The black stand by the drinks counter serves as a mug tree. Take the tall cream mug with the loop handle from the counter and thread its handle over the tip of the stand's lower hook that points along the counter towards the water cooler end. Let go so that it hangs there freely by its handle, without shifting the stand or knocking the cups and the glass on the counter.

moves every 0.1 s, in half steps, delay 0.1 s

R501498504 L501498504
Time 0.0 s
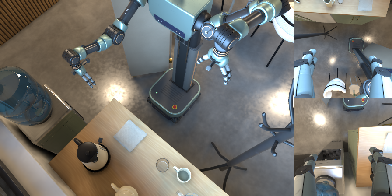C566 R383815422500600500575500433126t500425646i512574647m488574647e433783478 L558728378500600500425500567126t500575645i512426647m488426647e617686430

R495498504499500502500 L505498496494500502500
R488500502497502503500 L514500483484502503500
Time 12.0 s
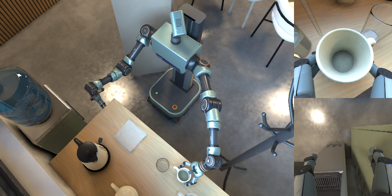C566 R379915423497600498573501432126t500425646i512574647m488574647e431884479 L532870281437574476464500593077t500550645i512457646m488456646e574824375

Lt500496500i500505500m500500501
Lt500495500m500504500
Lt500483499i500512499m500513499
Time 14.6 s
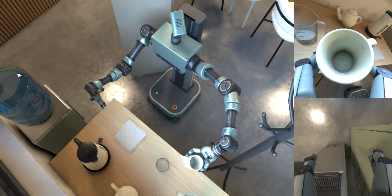C566 R379915423497600498573501432126t500425646i512574647m488574647e431884479 L543829299429564470437462568069t500545645i512460646m488459646e601802394

L527398575525458526500
L527398577523458529500
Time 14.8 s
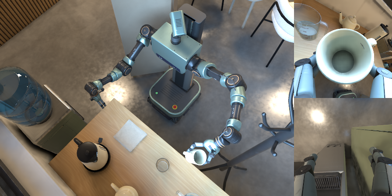C566 R379915423497600498573501432126t500425646i512574647m488574647e431883479 L546819306429561465432451554069t500545645i512460646m488459646e611801401

L529402577523456529500
L531404574521454529500
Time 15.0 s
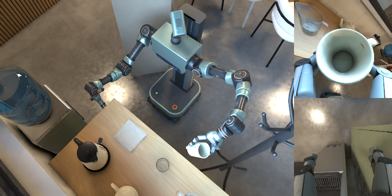C566 R379915423497600498573501432126t500425646i512574647m488574647e431883479 L549810313429557458430441540069t500545645i512460646m488459646e619803407

L533406574521454529500
L536408571519456530500
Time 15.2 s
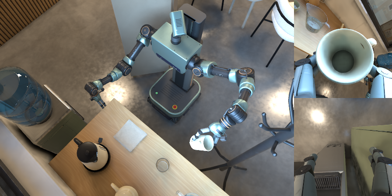C566 R379915423497600498573501432126t500425646i512574647m488574647e431883479 L552800320431553451431431523069t500545645i512460646m488459647e625805412

L538410570517454530500
L542408569516454533500
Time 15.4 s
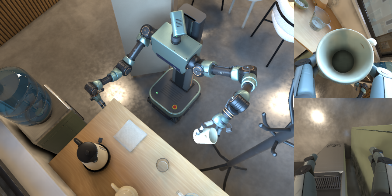C566 R379915423497600498573501432126t500425646i512574647m488574647e431883479 L556791326434549443436424508069t500545645i512460646m488459647e629806417

L545410566516454533500
L549410560514454533500
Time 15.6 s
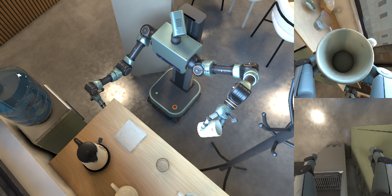C566 R379915423497600498573501432126t500425646i512574647m488574647e431883479 L559784331437546437443418497069t500545645i512460646m488459647e630806420

L552412555512456534500
L559412549510458534500
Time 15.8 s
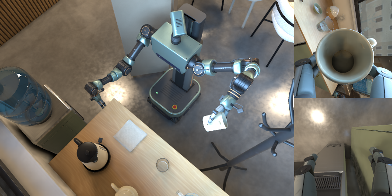C566 R379915423497600498573501432126t500425646i512574647m488574647e431883479 L566773338445541428457411482069t500545645i512460646m488459647e632802429

L570410544511456536500
L575412536508458535500
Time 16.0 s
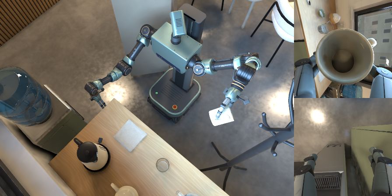C566 R379915423497600498573501432126t500425646i512574647m488574647e431883479 L573764342452538421472408473069t500545645i512460646m488459647e631798436

L579412528506462534500
L578424516505468530500
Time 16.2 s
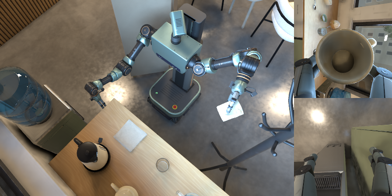C566 R379915423497600498573501432126t500425646i512574647m488574647e431883479 L580758344457535417484406469069t500545645i512460646m488459647e631797439

L571436508504474526500
L555452502503482518500
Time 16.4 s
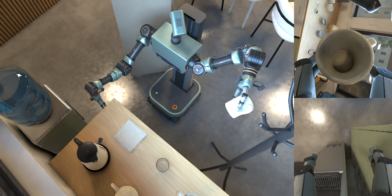C566 R379915423497600498573501432126t500425646i512574647m488574647e431883479 L588750345463532413497406466069t500545645i512460646m488459647e629794442

L540464501502488512500
L523478501500492506500
